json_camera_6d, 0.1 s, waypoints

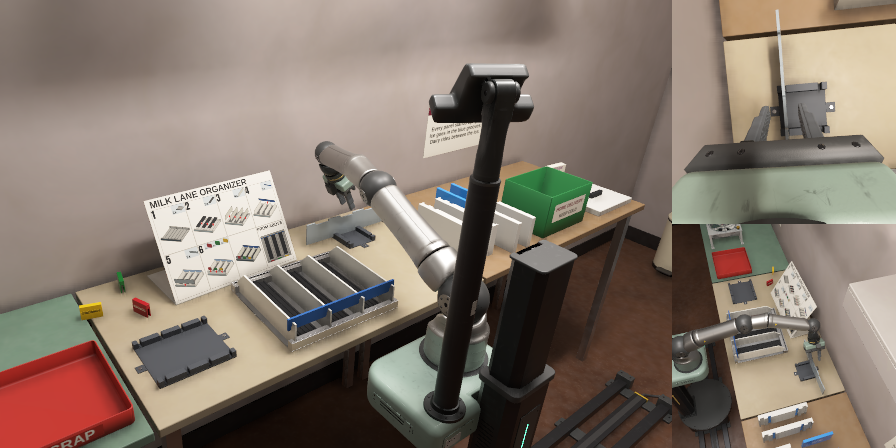R 39 -73 1928, 31 70 65, 61 38 -70, 40. Base. Camera 917, 5 -89 -45
{"arm": {"position": [0.039, -0.073, 1.928], "rotation": [0.730, -0.610, 0.309, 0.611, 0.379, -0.695], "gripper": 0.040}, "base": [0.000, 0.000, 0.000]}

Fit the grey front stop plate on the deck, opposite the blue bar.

{"arm": {"position": [0.038, -0.050, 1.939], "rotation": [0.730, -0.607, 0.315, 0.613, 0.377, -0.694], "gripper": 0.040}, "base": [0.000, 0.000, 0.000]}
